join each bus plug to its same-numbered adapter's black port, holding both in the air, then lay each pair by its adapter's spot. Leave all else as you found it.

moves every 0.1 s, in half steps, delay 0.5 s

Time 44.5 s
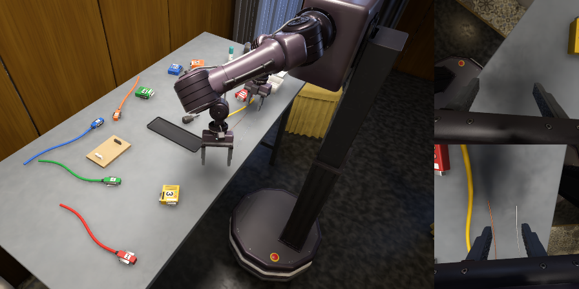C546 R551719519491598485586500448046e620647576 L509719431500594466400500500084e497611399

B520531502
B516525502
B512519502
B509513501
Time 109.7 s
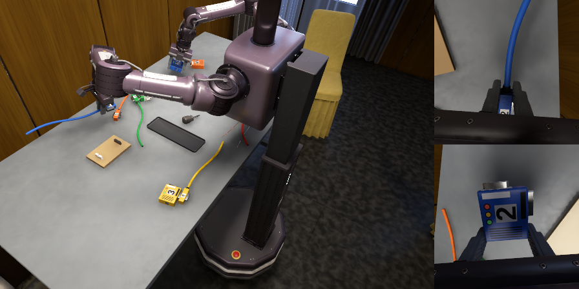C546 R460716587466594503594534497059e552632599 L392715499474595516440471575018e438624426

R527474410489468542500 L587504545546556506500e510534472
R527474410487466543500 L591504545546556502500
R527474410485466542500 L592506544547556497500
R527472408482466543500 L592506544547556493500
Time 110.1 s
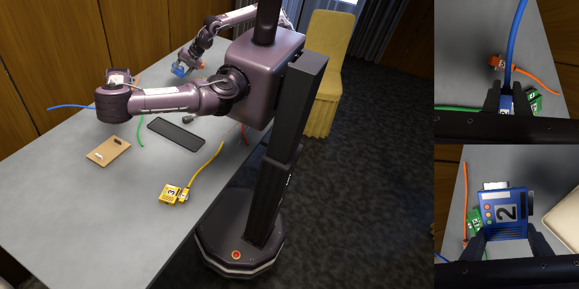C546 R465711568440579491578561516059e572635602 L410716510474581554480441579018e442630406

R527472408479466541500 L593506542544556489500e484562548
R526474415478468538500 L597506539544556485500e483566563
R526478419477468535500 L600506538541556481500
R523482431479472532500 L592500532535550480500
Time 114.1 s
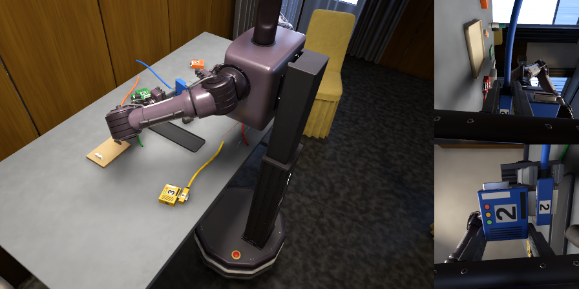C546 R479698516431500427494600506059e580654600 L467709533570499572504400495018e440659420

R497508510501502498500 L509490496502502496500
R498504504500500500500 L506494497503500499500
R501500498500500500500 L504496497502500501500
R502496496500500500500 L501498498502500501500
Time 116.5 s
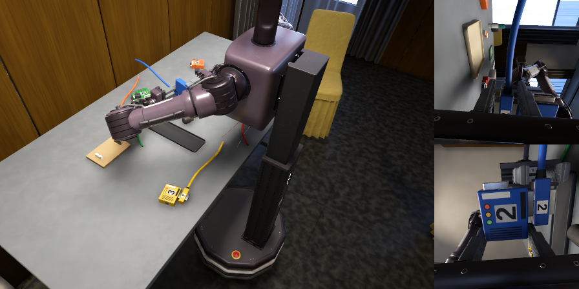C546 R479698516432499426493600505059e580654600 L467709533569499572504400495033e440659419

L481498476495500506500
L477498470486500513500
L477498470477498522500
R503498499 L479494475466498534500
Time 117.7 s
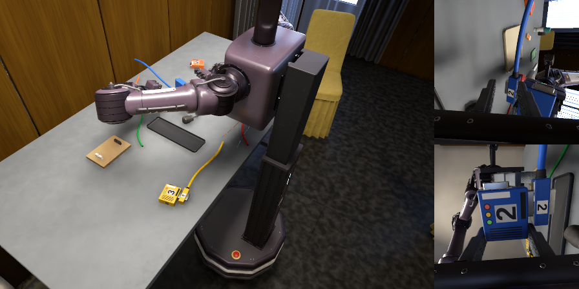C546 R478699517434502425494600508059e580653600 L458708523557553563541415534033e439635411

R488516609548444491500 L492492489481498519500
R487516608549444496500 L498496490490498511500
R484514609551444502500e352412443
R484512609550446508500e360434427
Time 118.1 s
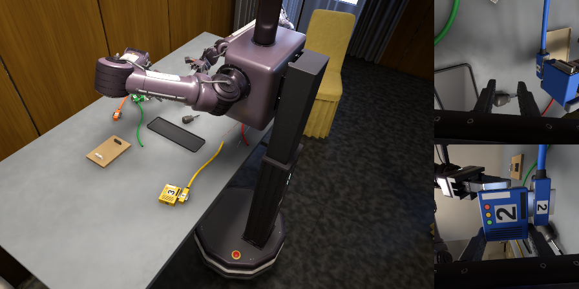C546 R478702533459525413499596528059e578644602 L454706517529588538563453561033e441617418

R482512608547446513500e371460419
R482512595540452514500e391492428
R484508575531462514500e413522441
R488508562524468515500e424548447
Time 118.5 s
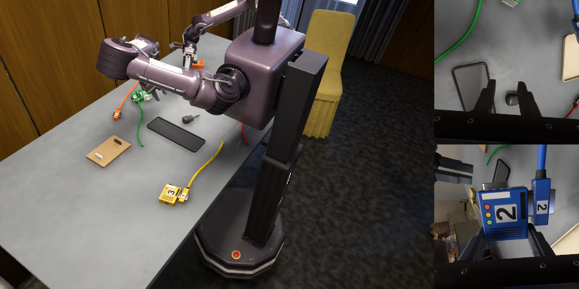C546 R475706558497557418487581557059e554627599 L452705515516595526568470567033e442609426

R492506541517476511500e440552460
R499504515508486506500
L503498499
hold
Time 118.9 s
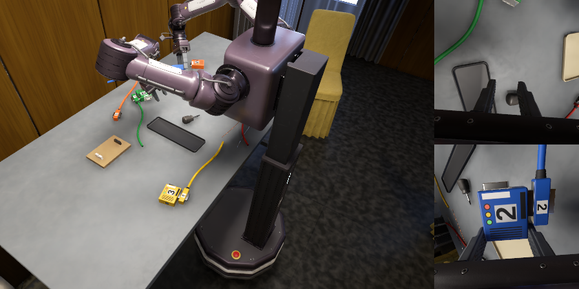C546 R471709580516580443458558570059e529617584 L452705515516595526568470567033e443609426

hold
hold
hold
hold
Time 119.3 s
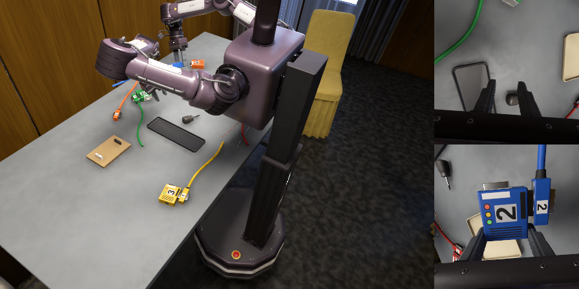C546 R468710587518587454444548568059e518624578 L452705515516595526568470567033e443609426

R505500496
hold
R506498497
hold
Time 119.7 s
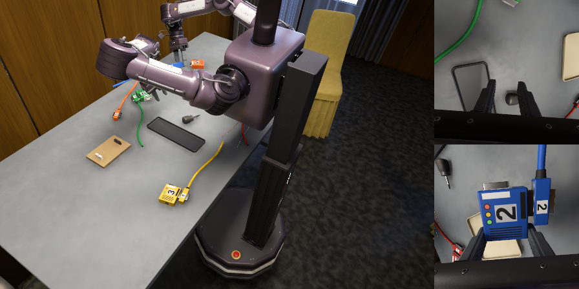C546 R469710587519587454444548568059e518624578 L452705515516595526568470567033e443609426

hold
R503500508504494505500
R500504522509484509500
R494506542516472517500
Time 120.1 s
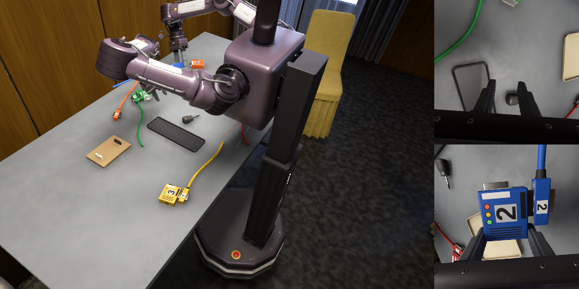C546 R469710587519587454444548568059e518625578 L452705515516595526568470567033e443609426

R489508560521462525500
R485512576525454531500
R483516584526450536500
R482522574525452534500
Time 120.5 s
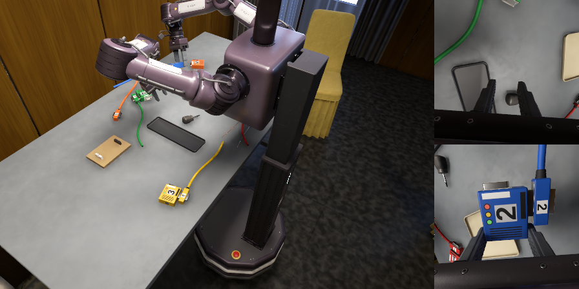C546 R469711589519588457441545567059e519624578 L452705515516595526568470567033e443609426

R485532560522460527500
R491544538518474518500
R496554521516486508500
R498556508514494503500
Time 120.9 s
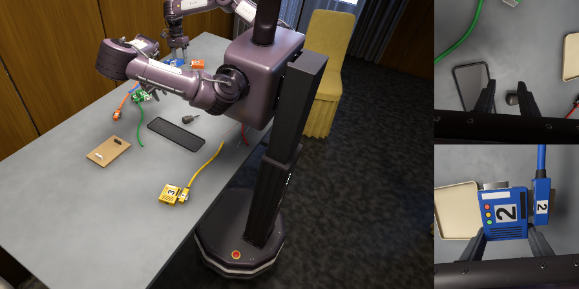C546 R465714603511596476416522550059e521622580 L452705515516595526568470567033e443609426

R500550500509498500500
R504536497504500500500
R504524497503500499500
R504514497
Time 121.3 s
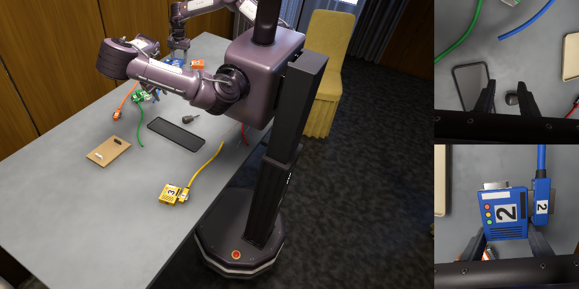C546 R462722615499600493404501528059e527622585 L452705515516595526568470567033e443609426

R504508497500500500517
hold
R504500497500500500500
hold
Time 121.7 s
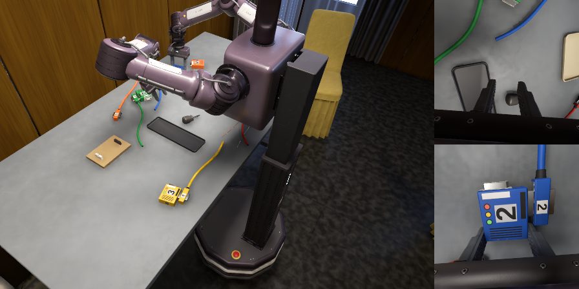C546 R462733616499600500404499527059e525628585 L452705515516595526568470567033e443609426

hold
hold
hold
hold
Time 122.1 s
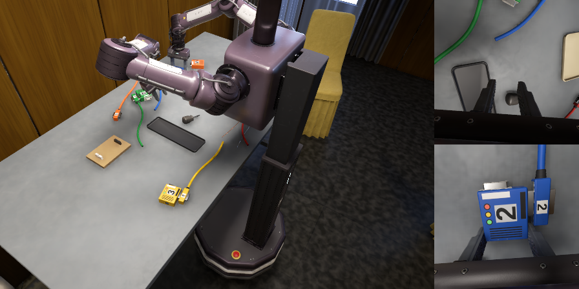C546 R462734616499600500404499526059e525629585 L452705515516595526568470567033e443609426

hold
hold
R501496498
hold
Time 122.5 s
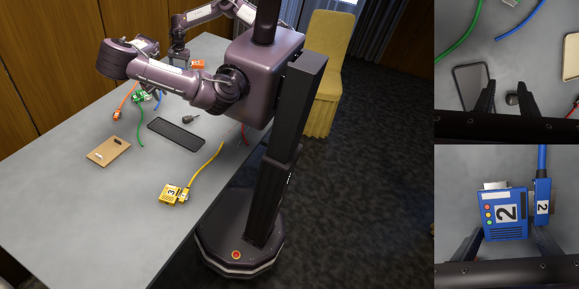C546 R462735616500600500404500526076e525629585 L452705515516595526568470567033e442609426

hold
hold
R503490499 L491502500499506502513
R503480499e498502499 L478504502498510504500
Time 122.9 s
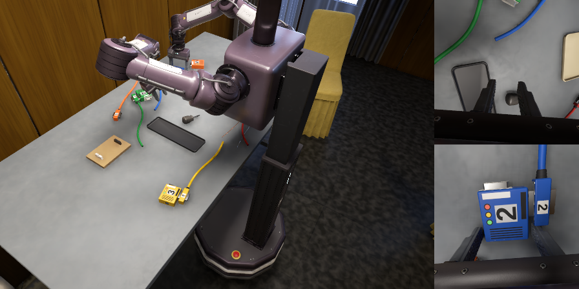C546 R462734616500600500404500526076e525629585 L452705515516595526568470567033e442609426

R503466499e502496501 L466508505498516508500
R505454498500502500508e505490503 L454512505497520510500
R511444501500510500500e514480507 L443516506494526511500e496510538
R521444507499520502500 L433518508494530512500e492522545
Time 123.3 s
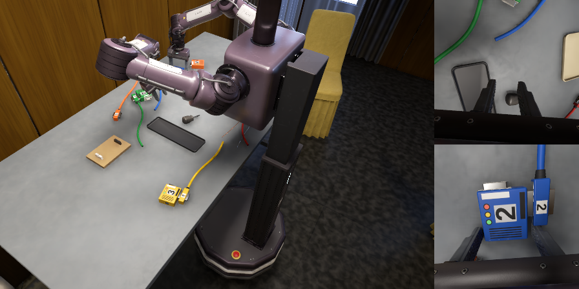C546 R462734616500600500404500526076e525629584 L452705515516595526568470567033e442609426

R536456514500536504500 L423520509493534514500e493526553
R551472520498554508500e566502539 L417522513493536514500e495526561
R568488526495568509500e582518545 L414524514491538513500e499532572
R575496533493578510500 L415522512490538515500e502534573
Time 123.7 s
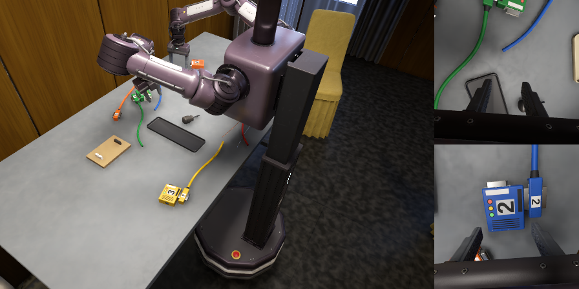C546 R462726616499600500404499528076e527627586 L443707516514597522578476558046e443608431

R577500533493582510500 L420520510491536513500e505540573
R575500530493582510500 L428518508492534511500e509542570
R568500526491574509500 L438516506493528510500e512542567
R557498521491562509500 L448514504494524508500e515540562
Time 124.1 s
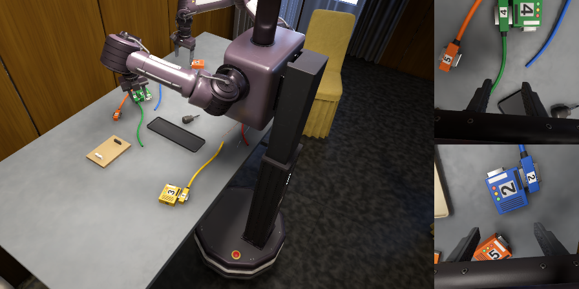C546 R470718620495600500418496557084e538622592 L425712519509599513592487536046e441613441

R540500514493544505500 L461510502495518504500e516530551
R525498508496528503500 L473506500496512503500
R512498502497514501500 L485502499498506504500
hold
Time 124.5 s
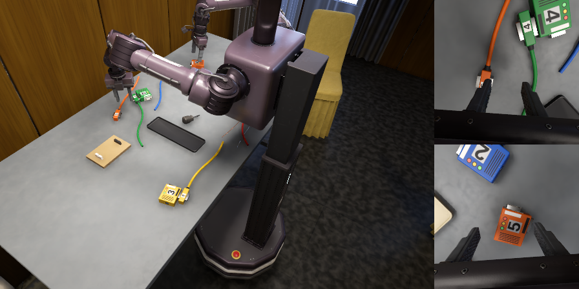C546 R487718628487599500467496594084e560626600 L408717522503600504599496511046e442621455

hold
hold
hold
hold
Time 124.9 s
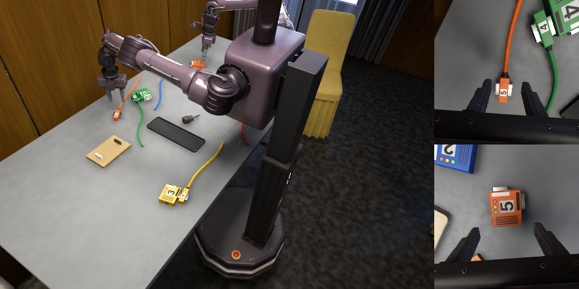C546 R494719631483598500497500600084e572629602 L400719523501600500600499499046e445626465

L503498495
R500498496 L504498493
hold
hold
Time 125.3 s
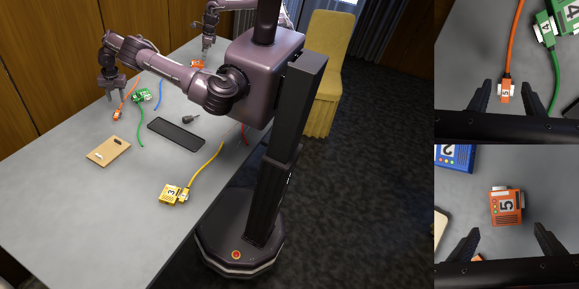C546 R495719631483598499497500600084e572629602 L400719523500600500600500498046e445626465

hold
R501506498 L502508496
R501516498 L503518495
R502528496503500499500 L501530494e501534512
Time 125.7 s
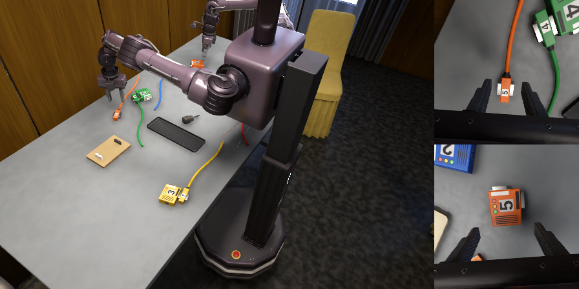C546 R495719631483599499497500600084e572629602 L400719523500600500600500498046e445626465

R499536497 L501538494e499542511
R499542497 L502544492e502538513
R500542496 L503544495
R502534496 L503538495
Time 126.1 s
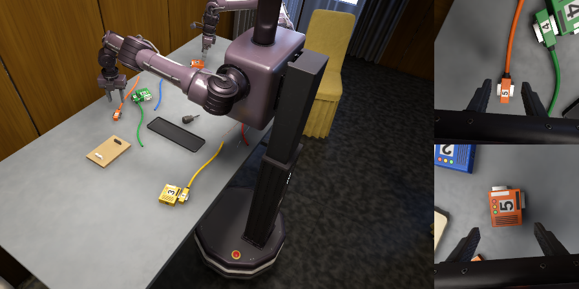C546 R495720631483599499497500600084e572629602 L400720523500600500600500498046e445626465

R501524498 L502526496
R501514498 L502516496
R502506496 L505508496e506524510
L503502495e504520509
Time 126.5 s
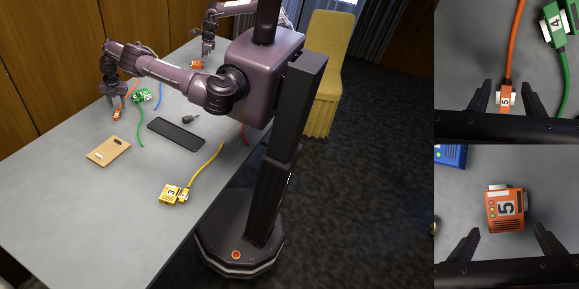C546 R494729631483599500497499600084e570632602 L400729522500600500600500498046e444633465

L501500494
hold
R501498498500500500460 L504498497500500500460
R501498498500500500460 L504498497500500500460
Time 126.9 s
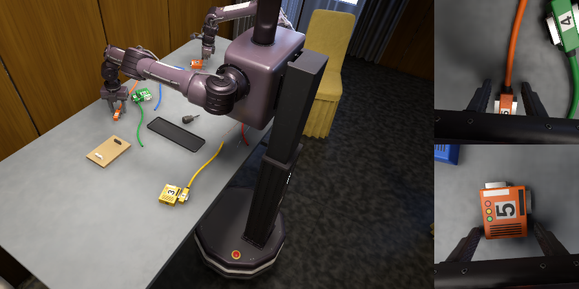C546 R494734631483599500497499600084e569634602 L400735522500600500600500498046e445637467

R502498496500500500460 L503500495500500500460
hold
R500496496502500501460
R499496497502500501490 L503498495500500500461
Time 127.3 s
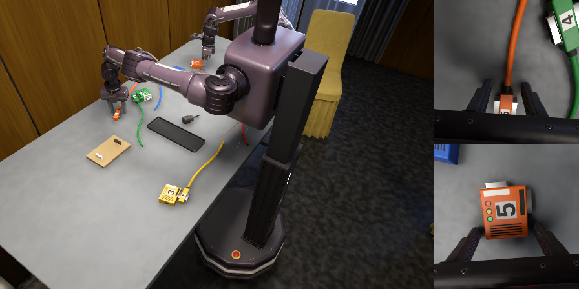C546 R494734631483599500497499600084e569635602 L400735522500600500600500498046e444638467

R501498498500500500490
R501498498500500500490
hold
hold
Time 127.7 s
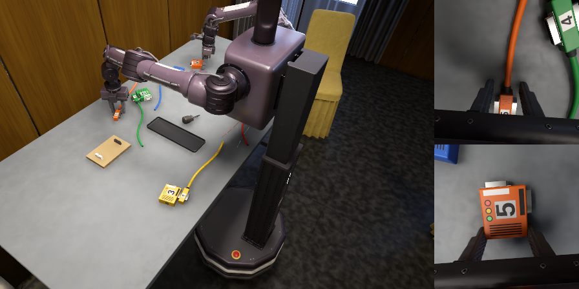C546 R495734631483599500497499600060e569635602 L400735522500600500600500498032e445638467

hold
hold
hold
R502488496 L502490496503500499500
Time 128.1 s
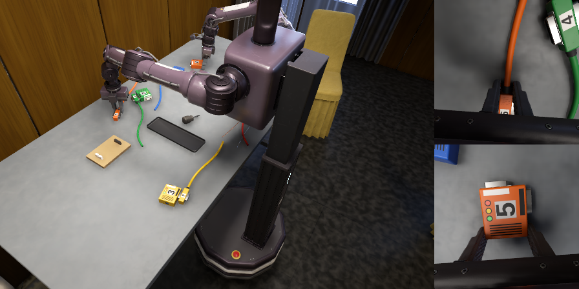C546 R494734631483599500497499600059e569635602 L400735522500600500600500498018e445638467

R502478496 L502478496
R500462491497500501500 L503462495506500501500
R502450483494502499500 L503450495509500500500
R501444464486506502500 L505438496511498497500
